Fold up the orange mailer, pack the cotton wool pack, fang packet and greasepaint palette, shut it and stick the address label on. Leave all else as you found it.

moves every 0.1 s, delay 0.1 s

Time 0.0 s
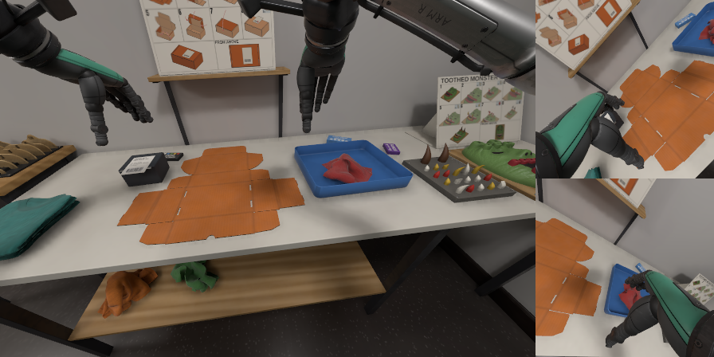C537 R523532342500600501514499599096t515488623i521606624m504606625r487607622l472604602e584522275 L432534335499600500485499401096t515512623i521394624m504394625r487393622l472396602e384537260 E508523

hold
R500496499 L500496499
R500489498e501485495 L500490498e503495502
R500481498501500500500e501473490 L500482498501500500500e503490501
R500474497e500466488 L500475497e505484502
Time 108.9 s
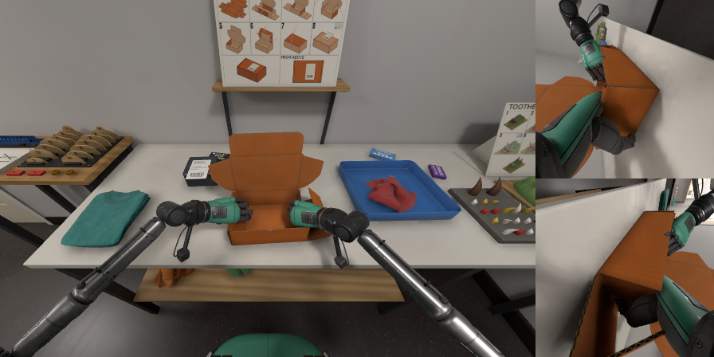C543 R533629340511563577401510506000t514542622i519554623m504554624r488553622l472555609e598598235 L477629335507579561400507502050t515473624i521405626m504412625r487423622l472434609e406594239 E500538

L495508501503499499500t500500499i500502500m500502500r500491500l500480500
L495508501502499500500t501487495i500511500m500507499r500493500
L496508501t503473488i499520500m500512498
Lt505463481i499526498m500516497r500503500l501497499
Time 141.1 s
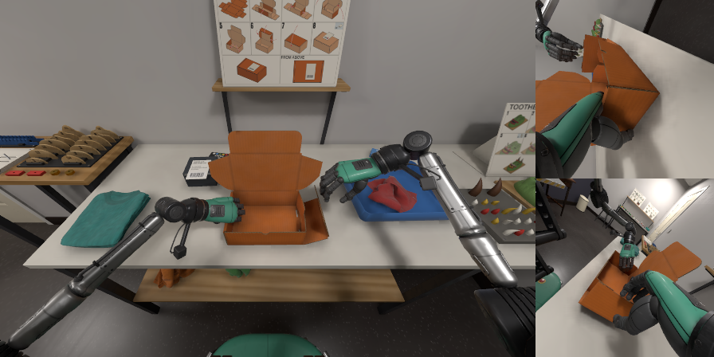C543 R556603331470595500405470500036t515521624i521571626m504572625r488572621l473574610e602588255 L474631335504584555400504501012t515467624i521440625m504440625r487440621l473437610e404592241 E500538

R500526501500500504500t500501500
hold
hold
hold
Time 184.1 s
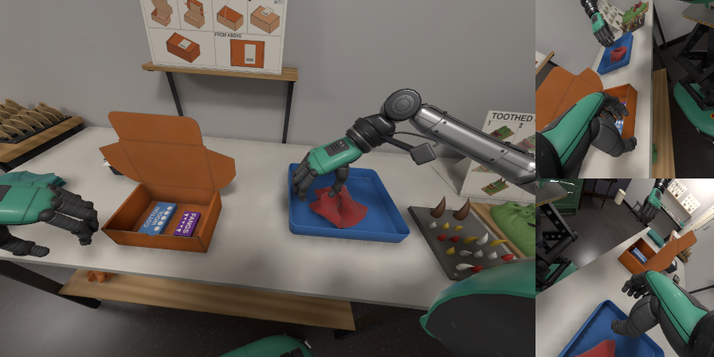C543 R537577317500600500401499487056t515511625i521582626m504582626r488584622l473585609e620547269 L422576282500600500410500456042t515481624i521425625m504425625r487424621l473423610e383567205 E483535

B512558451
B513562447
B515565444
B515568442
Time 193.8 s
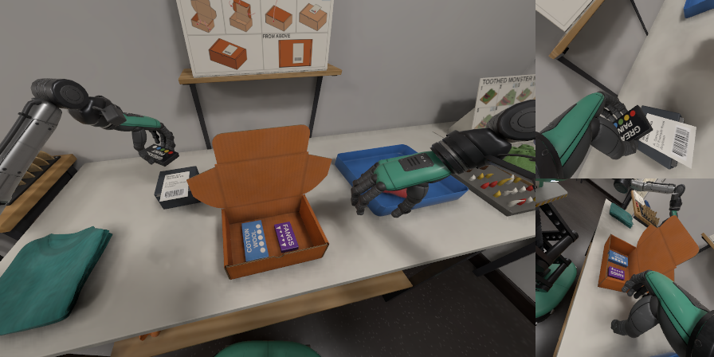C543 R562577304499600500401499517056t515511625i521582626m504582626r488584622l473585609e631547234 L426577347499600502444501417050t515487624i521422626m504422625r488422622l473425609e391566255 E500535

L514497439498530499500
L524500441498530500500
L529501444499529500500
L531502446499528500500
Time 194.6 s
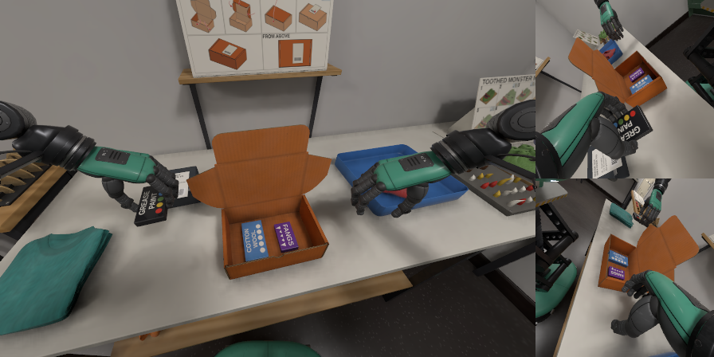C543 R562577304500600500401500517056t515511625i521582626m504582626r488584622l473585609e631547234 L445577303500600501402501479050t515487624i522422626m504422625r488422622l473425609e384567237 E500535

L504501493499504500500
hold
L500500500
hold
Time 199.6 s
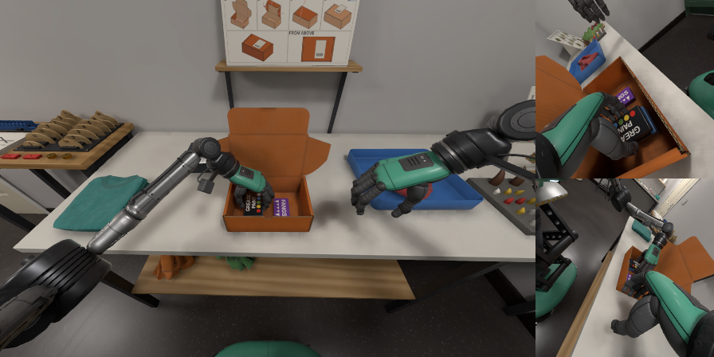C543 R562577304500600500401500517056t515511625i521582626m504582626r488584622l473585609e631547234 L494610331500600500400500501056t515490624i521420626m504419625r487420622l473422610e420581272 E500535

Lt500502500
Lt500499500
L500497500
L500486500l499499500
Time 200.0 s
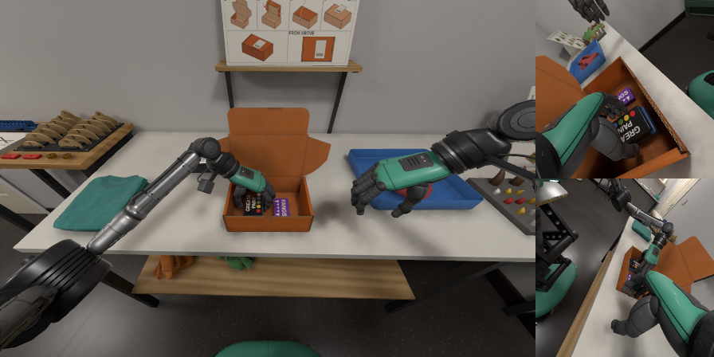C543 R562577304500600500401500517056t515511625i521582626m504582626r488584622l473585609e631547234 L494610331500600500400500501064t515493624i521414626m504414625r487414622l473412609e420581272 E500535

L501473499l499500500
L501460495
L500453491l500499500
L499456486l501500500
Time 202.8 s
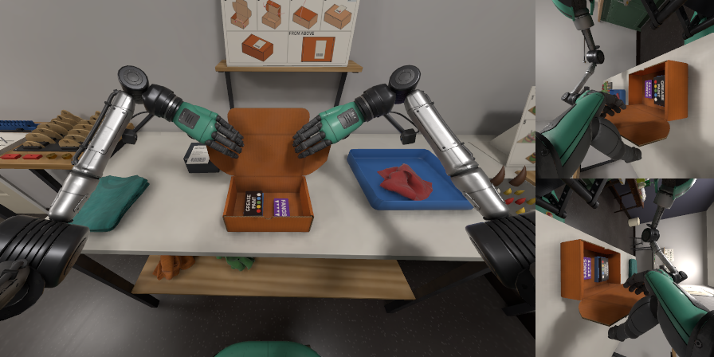C543 R535570351459577548423499436081t515499624i521595626m504594626r487595622l473596606e598565276 L474571351542578548424501565081t515501624i521406626m504405625r487405622l473406607e415569277 E500535

R499502500502503500500t500502500i500498500m500499500r500498500l500499501 L502502500502497499500t500498500i500501500m500502500r500502500l499499500
R498505500504506500500t500504500r500496500l500496502 L503504500504494499500t500495500i500502500r500504500l499502501
R497505499504507499500t500501500i500499500m500498500r500498500 L503504498504492500500t500498500i500501500m500502500r500502500
R497503497504508500500t500504500i500496500m500495500r500495500 L503503496504491500500t500495500i500504500m500505500r500505500l500504501
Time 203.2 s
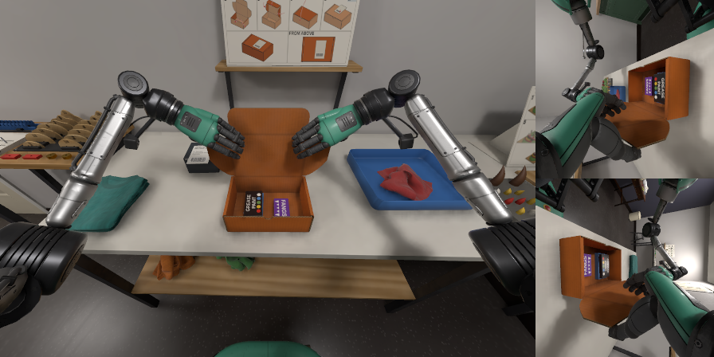C543 R534571351463575554419502442077t515501625i521593626m504593626r487592622l473593608e600567274 L475572351538575554419499559076t515498624i521407626m504407625r487408622l472407608e413572274 E500535

R498502493502512500500t500504500i500496500l500497501 L502502493503488499500t499500500i500504500m500505500
R499502489501515500500i500496500m500495500r500495500l500495501 L502501489501485499500t500501500i500504500m500505500r500505500l500504501
R498501487500517501500t500498500i500496500m500495500r500496500 L502501487500484499500t500501500i500504500m500505500r500504500l500502501
R496501487500517501500i500496500m500495500r500495500l499500500 L503501487500483499500t501500500i500504500m500505500r500505500
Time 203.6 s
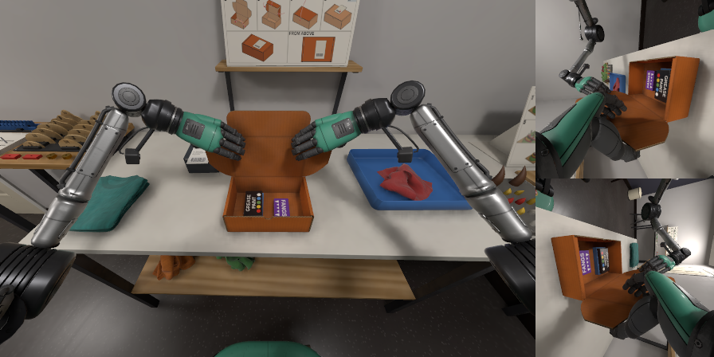C543 R534572348475574562408503460069t514504624i521588626m504587626r487587622l473589609e605570267 L476573347527574562409498541071t514499624i521412626m504413625r487413622l473410609e409577268 E500535

R494500488500518501500i500496500m500495500r500495500 L506501489500482499500i500504500m500505500r500504500
R492500490500518501500i500496500m500495500r500495500 L508500490500482499500i500504500m500505500r500505500l499500500
R490500491500516502500i500495500r500496500 L509500491500484499500i500505500r500504500l500499500
R489500492500514501500i500495500m500496500r500495500 L511501493500486499500i500505500m500504500r500505500
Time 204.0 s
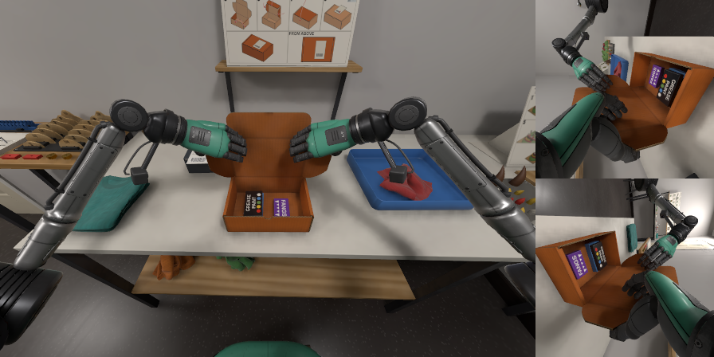C543 R532572344490574567401501484067t513500624i521583626m504581626r488582622l473590609e609572262 L478573343511573567401499517066t513500624i521417626m504419625r488418622l473411609e406580263 E500535

R489500493500512501500t502501500i500495500 L512500494500487499500i500505500
R488500494500511501500t502508501i500498500m500498499r500495500l500498501 L512500494500489499500t502491501i500502500m500501500r500504500
R488500496500507500500t502517501i500495499m500497499 L512500496500493500500t502482500i500504499m500502499
R488500497500503500500t502523500i500493499m500496499 L512500497500497500500t502476500i500507499m500504499l499499500
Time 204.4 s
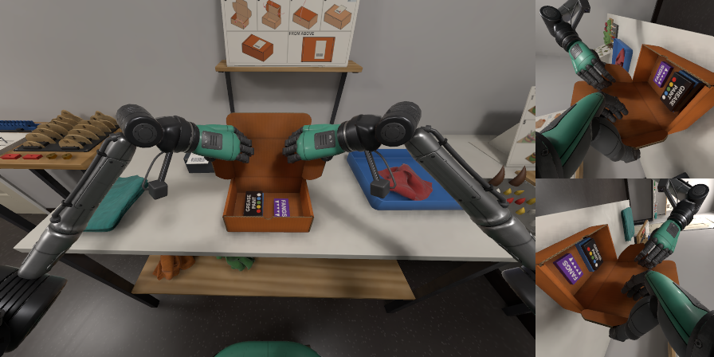C543 R527572342500574567400500500059t514504625i521578625m504578625r488577622l473589609e607573263 L482573341501573568400500501058t514495624i521422625m504422625r488423622l473411609e408581263 E500535

R488500498l499500500 L512500498
R489499498t501519498i500491499m500492499r500496500l500501500 L511499498500500500500t501481498i500511499m500509500r500505500
R495491499500500500500t501518497i500489499m500490499r500491500 L505492498t501483497i500511499m500510500r500510500
R502482498t500501500i500505501m500502501r500501500l500497500 L498482498t500502500i500495501m500497501r500499500l500509500
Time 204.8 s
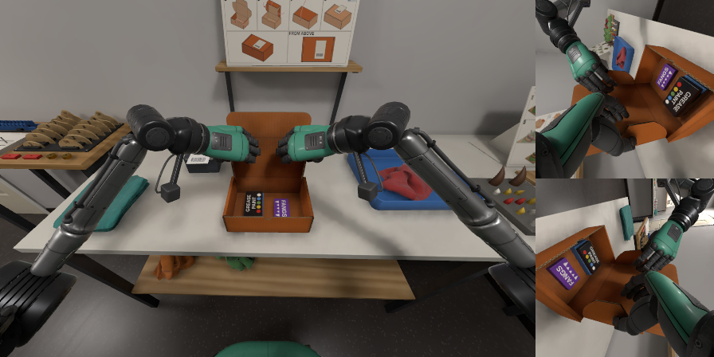C543 R524571341501574567400500501031t516522624i521567624m504570624r488572622l473589609e605573265 L486572340500573568400500500029t516476624i521434624m504431625r488428622l472410609e410581264 E500535

R507474495t499495500l500490500 L493474495
R510473493t499492501 L490473493t498509501
R507484495t499496500 L493483496t499504500m500498500l500503500
R502495499t500499500 Lt499501500l500502500
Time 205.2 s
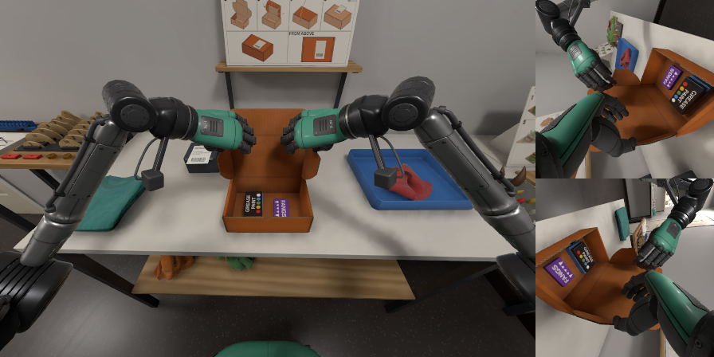C543 R527562339500574568400500501044t515516625i521575625m504575625r488576622l473579609e607569266 L483563338501573568400500500044t515484625i521425625m504424625r488423622l473420609e409578267 E500535

Rt500501500 Lt500499500
L500500500
hold
Lt500499500
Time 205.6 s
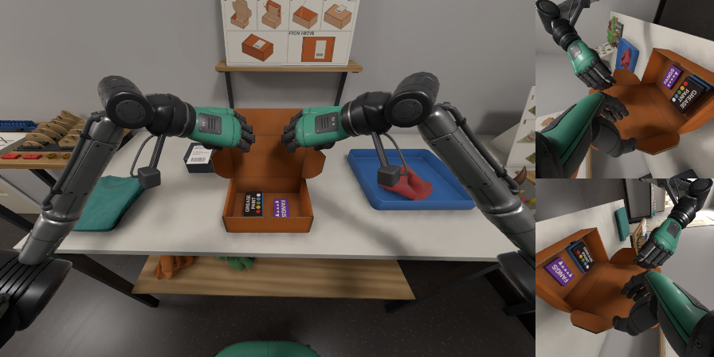C543 R527562339500574567400500501043t515517625i521576625m504575625r488576622l473579609e607569266 L483563338500573568400500500043t515483625i521425625m504424625r488423622l473422609e409577267 E500535

R506491493 L494491494
R516478485r500501500 L484478485i500499500
R514475484502505507500t500495500i500506500m500506500r500506500l500505500 L481475486496498498500t500506500i500494500m500494500r500494500l500494500
R501483492504513517500t500492500i500509500m500509500r500509500l500508500 L485484496491496496500t500511500i500488500m500488500r500489500l500489500
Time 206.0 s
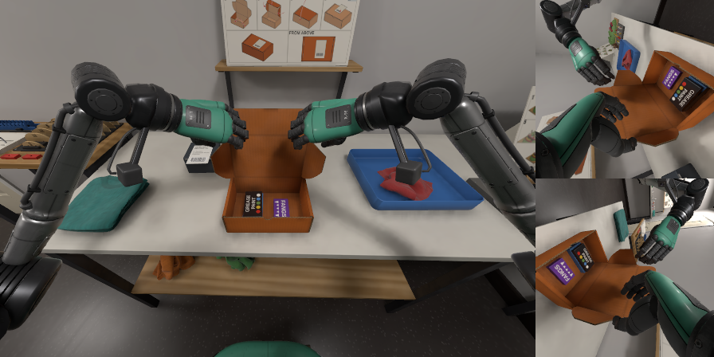C543 R531555335499573569400496503045t515517625i521577625m504577625r488578622l473580609e611567264 L477556334501574567400501499045t515483625i521423625m504423625r488422622l473420609e406575267 E500535

R492492502506517523500 L489491506488495494500t500515500i500485500m500485500r500485500l500489499
R489494510506519525500 L490494509488494494500m500489500
R488494513506519526500e482533489 L490494509488494494500l500496498
R487493513507519527500e472539491 L490493508488494494500
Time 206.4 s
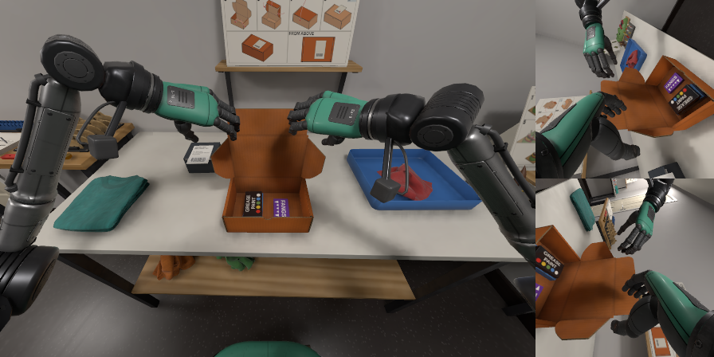C543 R527551338494566575412460527059t515510625i521584625m504584625r488585622l473587609e607578258 L473554336503585553401509491074t515498625i521408626m504408625r488408622l473412609e407572270 E500535

R488492512508519526500e463542491 L490493508488494494500l499494498
R488492511507519526500 L490494508488494494500
R488493509507519526500 L490493508488494494500
R487493505507520526500 L490493508488493493500
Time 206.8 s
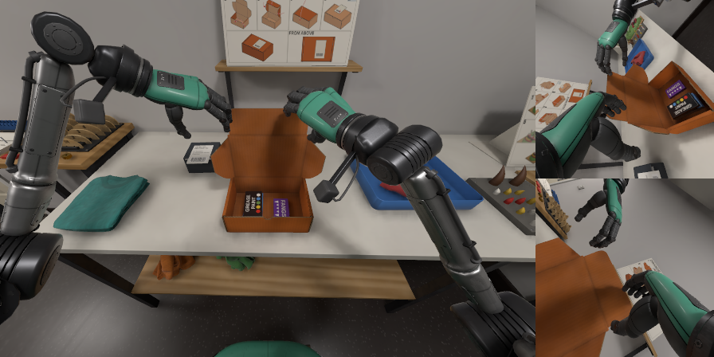C543 R522548343492555583444428542060t515510625i521584625m504584625r488585622l473587609e589595253 L469551339507593537403515479075t515498625i521408626m504408625r488407622l472406608e408569273 E500535

R488494500507520525500e435532478 L489494508488493493500
R488495495507520525500e447521479 L489494508489494494500
R486496494506518523500e459511485 L490494508489495494500
R482498496505514519500e468504495 L491494508489494494500
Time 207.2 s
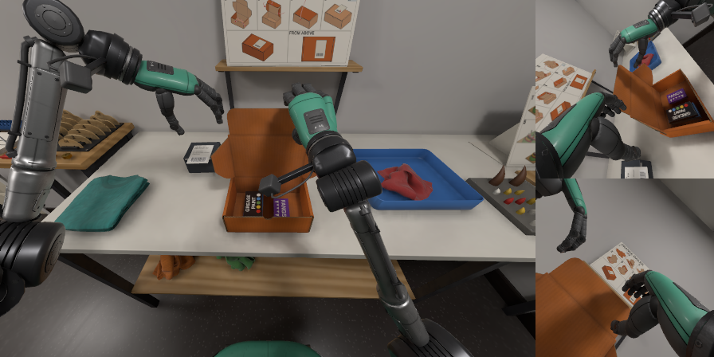C543 R518545342498546589487412545060t515510625i521584625m504584625r488585622l473587609e566605246 L465549343513597521407520468075t515498625i521408626m504408625r488407622l472406607e410566276 E500535

R480501500504509512500e482499504 L491495507489494495500
R481505504502504505500e496496512 L492496507491495496500
R487505505e502496511 L495496504494497497500
R495503502e502498506
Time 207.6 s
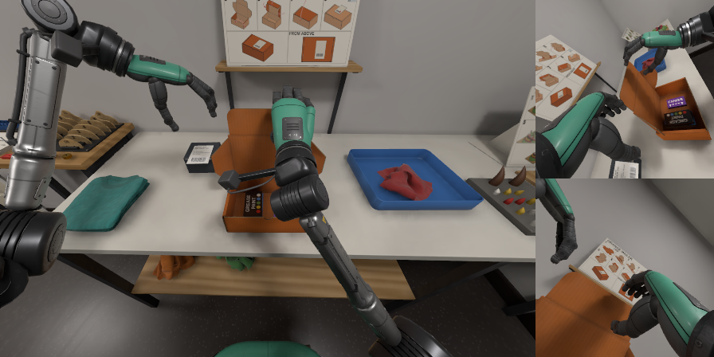C543 R510547343500542591500409542060t515510625i521584625m504584625r488585622l473587609e562604248 L462547345519598509411521458075t515498625i521408626m504408625r488407622l472406607e411563278 E500535

Re501499502 L500499500
hold
hold
R499503512e507494512
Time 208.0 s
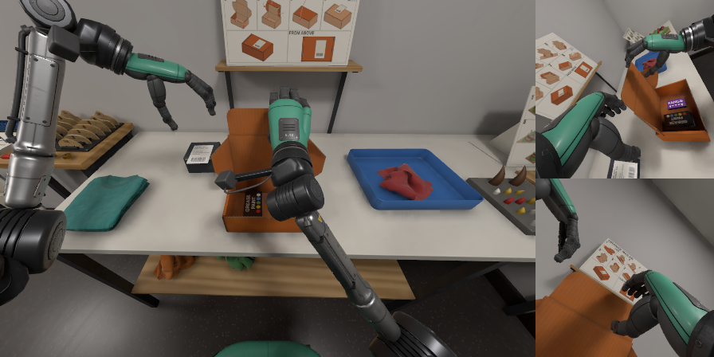C543 R510547343500542591500409542060t515510625i521584625m504584625r488585622l473587609e562604249 L461547345519598508412521458075t515498625i521408626m504408625r488407622l472406607e411563278 E500535

R498507530e519484528
R500512531e524482528
R502515516e518491512
R500514500e510500498
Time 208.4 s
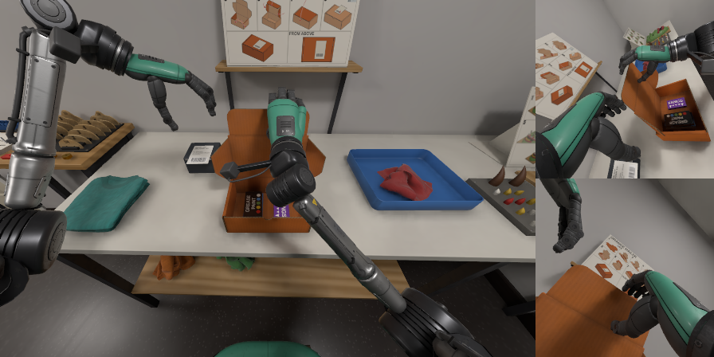C543 R510551353500542591500409542060t515510625i521584625m504584625r488585622l473587609e570599257 L461547345519598508412521458075t515498625i521408626m504408625r488407622l472406607e411563278 E500535

R500509491 Ll500501500
R500506487 L503503502500501500500t500498500i500501500m500501500r500502500l500502501
R500506487 L509510508500503500500t501491501i500504501m500502500
R500507486 L515515514500505501500t500498500i500501500m500501500
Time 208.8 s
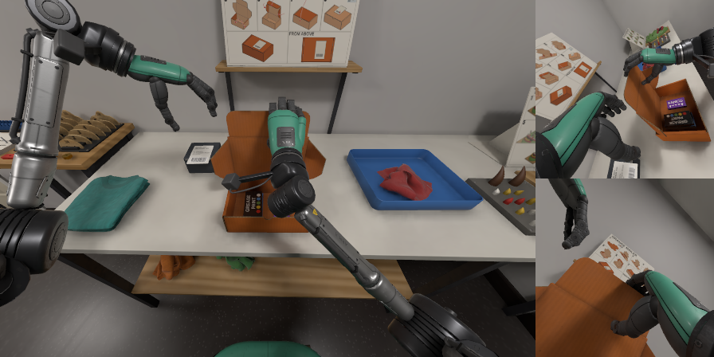C543 R510554349500542591500409542060t515510625i521586625m504584625r488585622l473589609e572600254 L463549347519598508411521460072t515496625i521409626m504409625r488409622l473409608e412563279 E500535

R500508485i500498500l500497501 L518518517500506501500t500491500i500505500m500503500
R500511484l499495501 L518521517500507501500t500504499i500499499m500501500
R500514484i500496500 L519524515500507501500
R500518486i500494500 L518525511500505501500m500499500
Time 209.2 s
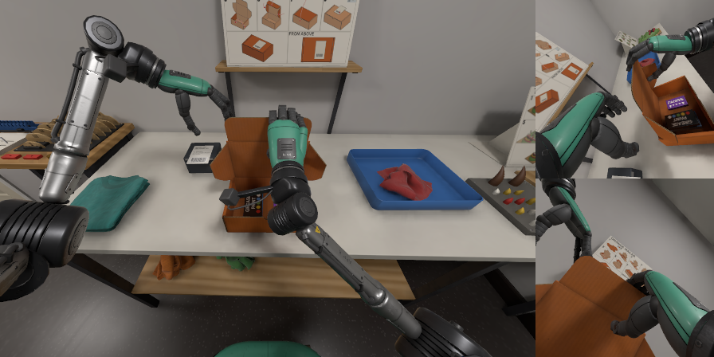C543 R510557342500541591500409541061t515509625i521587625m504584625r488585622l472591608e574603249 L471558353518598506407519469069t515495624i521411625m504410625r488409622l472408608e418564283 E500535

R500519487l500492502 L516525506t500502500i500499500
R500524490i500494501e508503486 L513524502
R500528493 L511521500500500500500
R500529498i500494501l500490502 L508518500
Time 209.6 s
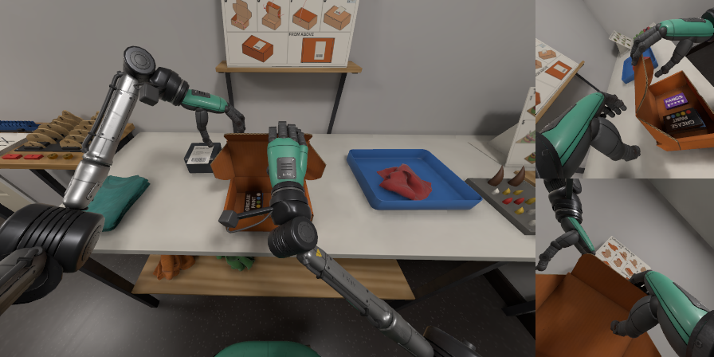C543 R510564336501541591499409541060t515509625i521583626m504585625r488585622l472588609e577604243 L477568354518598505406518471072t515497624i521410625m504410625r488409622l472408608e421568282 E500535

R500526499l500492502 L506514499
R500525501l500494501 L504508498
R500528505498500500500r500498500l500497501
R500529509i500491500m500495500l499500500
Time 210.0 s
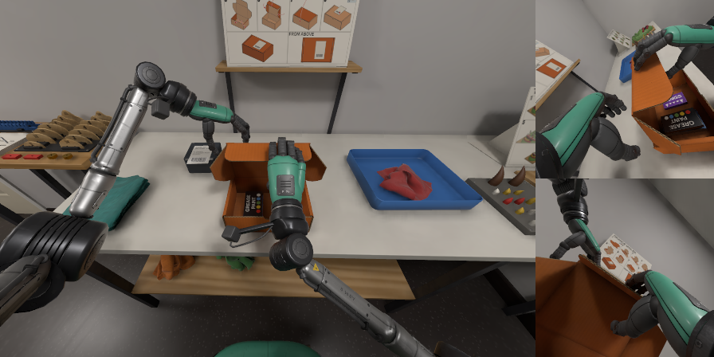C543 R510572336500540592500408540066t515509625i521590626m504591625r488587622l473580610e579605239 L479572353518598506406519471072t515497624i521410625m504410625r488409622l472408608e421571281 E500535

R500528513i500489500m500491500r500497500l500505499
R501517503493500497500i500488499m501489499l500506499e503499500
R502499483489500492500m501492499
R506481475482497489500e497502494 L500499499
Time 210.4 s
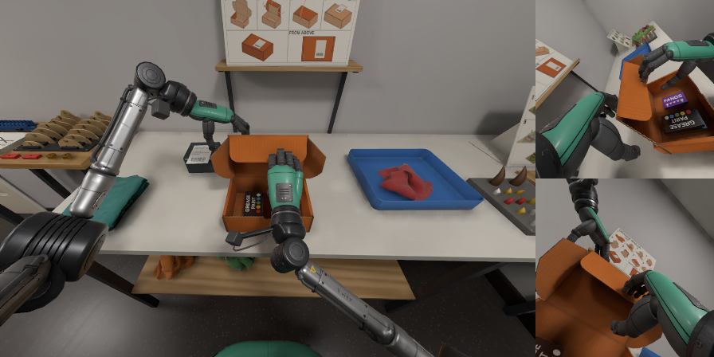C543 R510578334503547588495412548056t515509625i521580625m504581625r488584622l472587609e580605237 L479572353518598505406518471072t515497624i521410625m504410625r488409622l472408608e421570280 E500535

R510466479476492488500i499499500m500501501e484504501
R513458487474487489500t500498500i499502501m499506501r500502500l500502500e472502520
R513459497472485492500t500492500i499510501m499511501r500508500l501504499e464493544
R512463505470484495500i500512500m500510500r500508500l501504499e459481563
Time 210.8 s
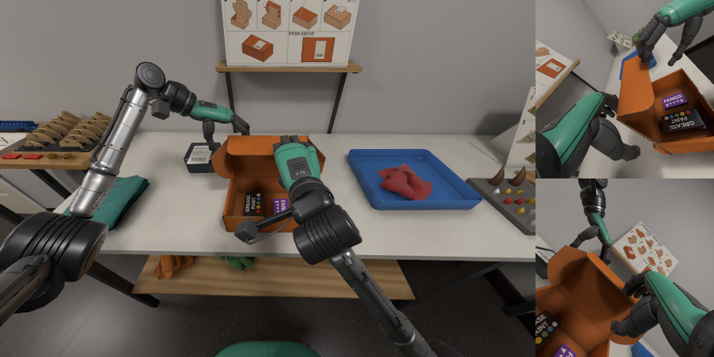C543 R515564328500577564474438574062t515507625i520582626m504586626r488587622l473589609e570605246 L479572353518598505406518471072t515497624i521410625m504410625r488409622l472408608e421570280 E500535

R512464509470483497500i501510500l500505498e465466571
R513469515469479501500e489454571
R515472521470477505500e515447561
R518477526477475506500e530452543
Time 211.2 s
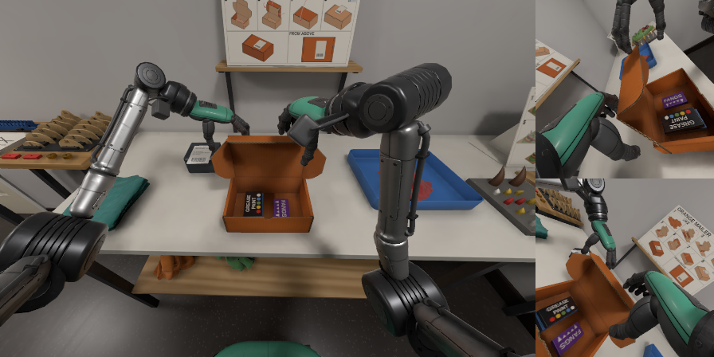C543 R520551332485596523450473582076t515501625i521592626m504592625r488592622l473591608e565587274 L479572353518598505406519471072t515497624i521410625m504410625r488409622l472408608e421570280 E500535

R518483529485474505500l499503499e534458528
R517494535489474503500e534460520
R517504539491475500500e528460517
R515516537496478498500e515470512
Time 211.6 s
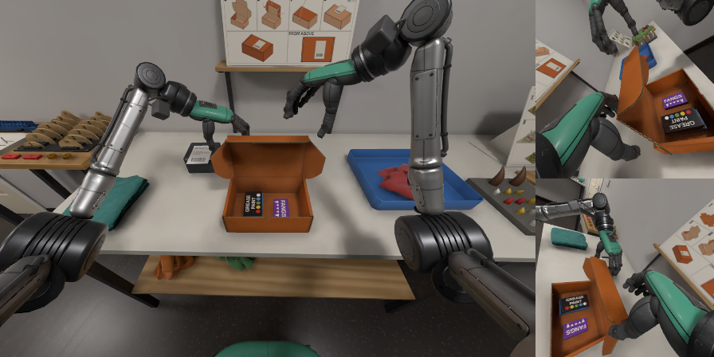C543 R527547345479598497421485560076t515501625i521592626m504592625r488592622l473594608e577568285 L479572353518598505406519471072t515497624i521410625m504410625r488409622l472408608e421570280 E500535

R512524530503482496500
R506529518510490497500
R503528507514497498500
R501518501510501499500
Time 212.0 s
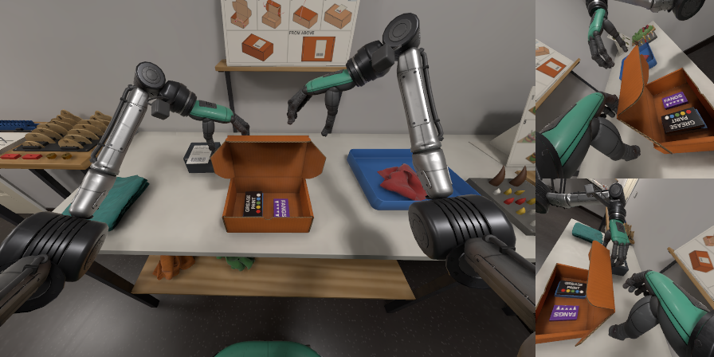C543 R530558354483599504411483543076t515501625i521592626m504592625r488592622l472594608e580568284 L479572353518598505406519471072t515497624i521410625m504410625r488409622l472408608e421570280 E500535

R501506499504501500500
hold
hold
hold
R500502500500500500500i500501500l500499500 Ll500499500
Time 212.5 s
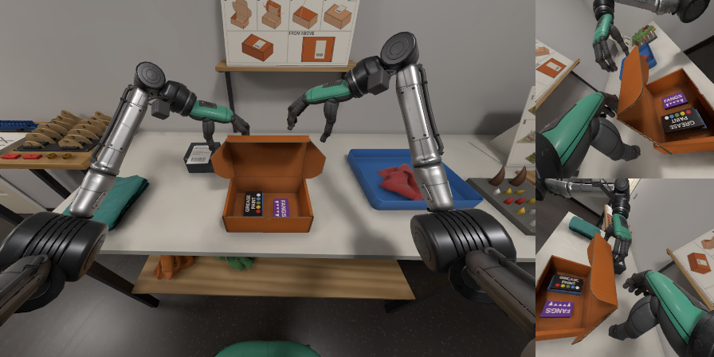C543 R530559354483598508412482543076t515501625i521592626m504592625r488592622l472594608e581570282 L479572353518598505406519471072t515497624i521410625m504410625r488409622l472408608e421570280 E500535

R500512499500498501500t500502500i499500500m500499500r500499500 L500499499500498500500t500501500i500499500m500499500r500499500
R499523497500496501500t500509500i500496500m500498499 L500499498500496499500
R500526497501496501500t500501500i499500500m500499500 L499499497500494499500
R500523496t500507500i500496500m500497500r500497500l499501500 L500500496501493499500t500498500i500503500m500503500r500503500l500501500
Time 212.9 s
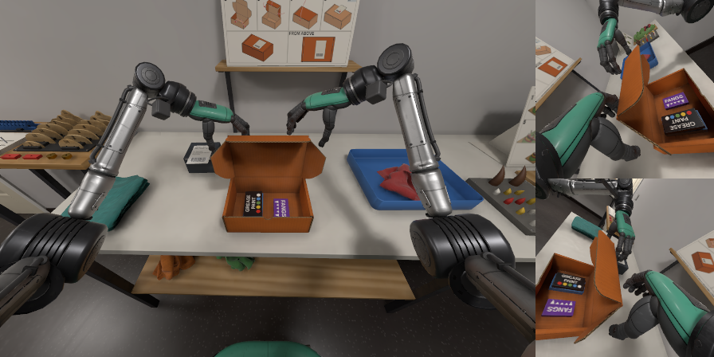C543 R530566353482598507410481540070t515506625i521590626m504591625r488592622l473590609e581575279 L479572353518598506407519467073t515497624i521409625m504409625r488408622l473408608e420572279 E500535

R498513494501505502500t500499500i500499500r500498500 L502500494501489498500t500495500m500501500r500503500
R495505491501513503500t500503500i501500500m500499500r500495500l499499500 L503500491501485498500t500498500m500502500r500501500l500502501
R494501488502517503500t500509500i500496500m500497500l500498500 L504500489502483497500t500499500r500503500l499501500
R494501487502517503500t501513499i500494500m500496500r500496500l500497500 L505501488503483496500t500494500i500504500m500503500r500506500l499503500
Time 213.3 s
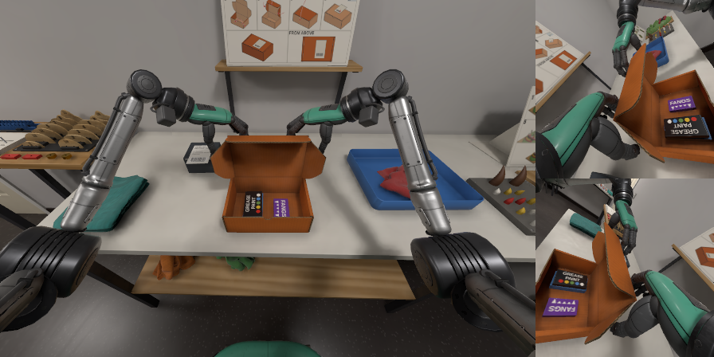C543 R529571351480597511416477550067t514507625i521590626m504589625r488588622l473589609e583582273 L479572350519598511416522451068t515494624i521412625m504411625r488411622l473412610e416577273 E500535

R494501487503515505500t502518499i500491500m500495500r500497500l500498500 L505502487504485494500t501487500i500508500m500504500
R494502486505512507500t502512499i500495500l500498500 L505504486505488493500t501486500m500504500r500504500
R495504484507508509500t502511499i500495500m500497500 L504505485506492492500t502484499i500507500m500504499
R496506483508504510500t501504500i500499500m500499500 L504507483507496491500t502485498i500506500m500503499
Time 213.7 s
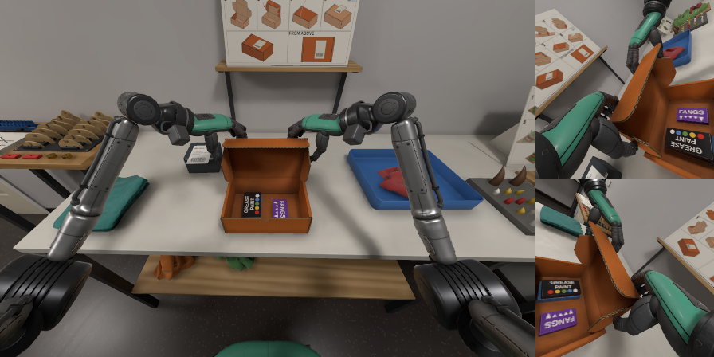C543 R527572345475594522430467564048t514520624i521582626m504584625r488584622l473586609e584591263 L481572345525594522430533437054t514486625i521419625m504415625r488417622l472415610e413585263 E500535

R498509481509499510500t500499500i500501500m500501500l500501500 L502510481509501489500t502487498i500509499m500508499r500502500l500501500
R500511479510494511500t500497500i500503500m500502500r500501500 L500512480510506489500t501494499m500507500r500507500l500507500
R501512481509492511500t501497500m500501500r500501500 L499513481509509490500t501499500i500506500m500506500r500510500l500510500
R501512484508491510500i500501500m500499500r500499500l500498500 L499514483508509491500t500501500i500504500
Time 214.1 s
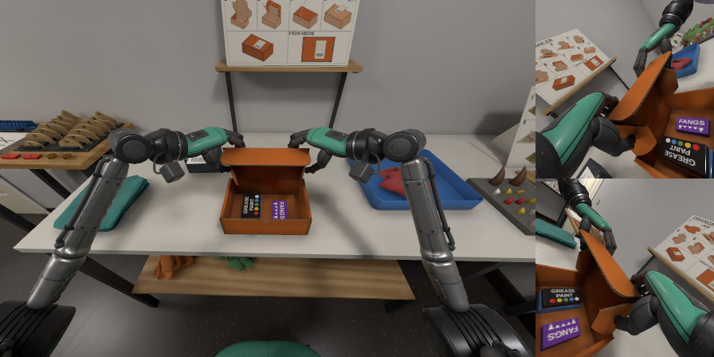C543 R526575338461586533435448556051t513518624i521583626m504585625r488585622l473587609e585600247 L482576337540586533435552444040t515478624i521423625m504423624r488421622l473420610e410593248 E500535

R501513487506490509500i500498500m500497500r500498500 L499514486507510491500t500502500i500503500m500500501
R501512488505490508500i500498500e495508480 L499514489505510492500t500502501i501502500
R501512491505490507500 L499514491504511493500i501501500
R501512493504489507500t503502500 L499513492504511494500t501501500m500499500
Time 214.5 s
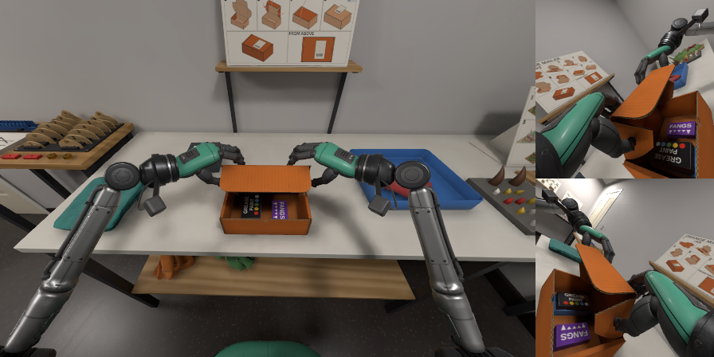C543 R526580332446577535436436542051t513516624i521581626m504582625r488583622l473584609e584603238 L482580332554577534436564458044t514482624i521423625m504423625r488427622l472426610e410596238 E500535

R501512493503489506500 L499513493503511495500
R502509494502490505500t503501500i500501500m500501500r500501500l500501500 L499512494502511495500
R506494496500494501500t503493501i500507500m500507500r500506500l500504500 L500507496502507496500i500501500
R509479497496500496500t503482500i500513500m500512500r500512500l500508499
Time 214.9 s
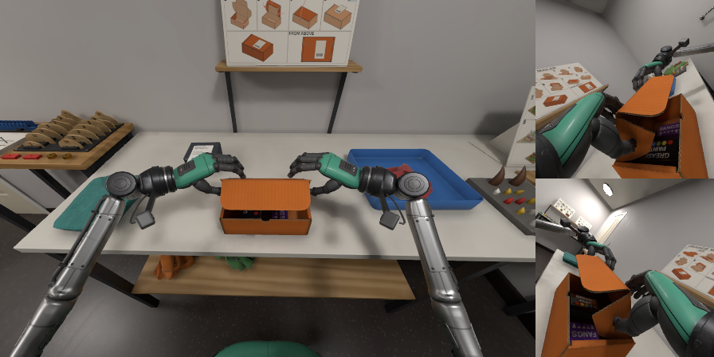C543 R527583329436571529436430530052t514515624i521582626m504582625r488583622l473585609e584603237 L482585328565571528436571471047t514484624i521422625m504423625r488427622l472426610e413598236 E500535

R506478497490507488500t502475499i500516500m500516500r500516500l500511497 L500501500
R500487498484513481500t500477498i500513500m500517500r500517500l500513495 Lt501500501
R495491499482515477500t499488498i500509499m500513500l499512494e518478532
R494492500482515477500i500507498r500506500e510476541
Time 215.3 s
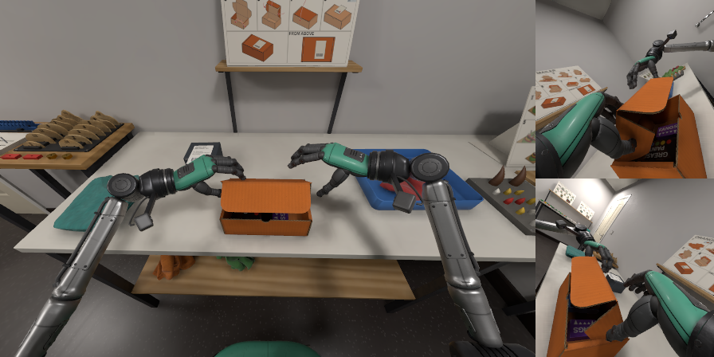C543 R529577328456587522428451549096t516488623i521601626m504602626r488603622l473599605e593596247 L482585328566570528436572472048t514485624i521421626m504422625r488427622l472426610e413598236 E500535

R495493500482516477500e503473546
R495494500481516477500
R493494500481516477500
R490495501482517479500t499503501i500496502m500497500r500498500l500498501e490460546 L501500500
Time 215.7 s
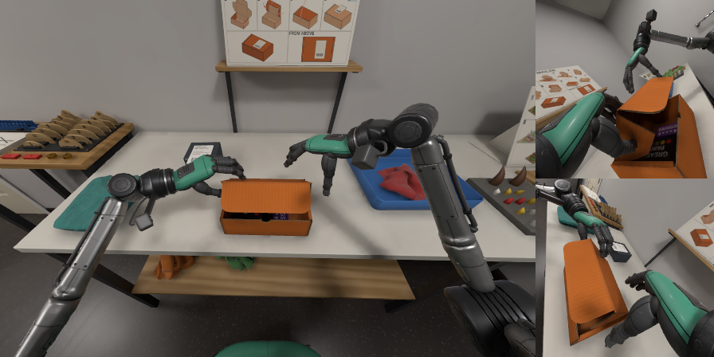C543 R528574327491600502433493574096t516487623i521606624m504606626r488606622l472604602e591583268 L482585328566570528436571472049t514485625i521421626m504422625r488427622l472426610e413598236 E500535

R480497500488522486500i500495502m500499500r500496500e494461536
R469499498494529494500t500508502i500492502m500498500r500493500l500495503e491467528
R460502498497530499500t500503501i500497500m500496500r500498499e483472525
R457504500498527500500t500506500i500497499r500496500l500498501e478472524
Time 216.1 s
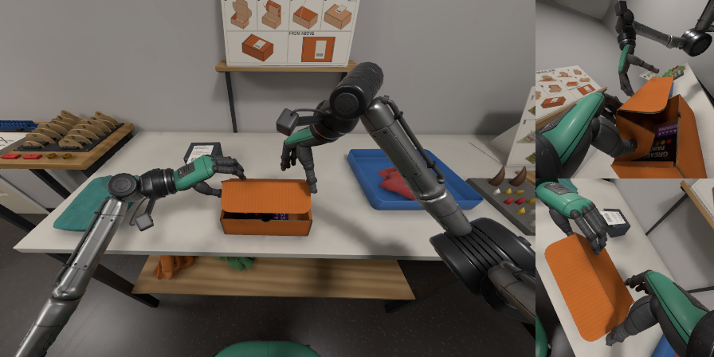C543 R518573326505599485464516592094t515493625i521599626m504604626r488601622l472599605e586568281 L482585328566570528436571472049t514485625i521421626m504422625r488427622l472426610e413598236 E500535

R461505501498521500500i500498499m500496500r500497500e477474521
R469504500498515500500m500495500e480478516
R483502500498508500500t500502501i500498501m500499500e489487508
R495500500t500499500i501500500m500497500
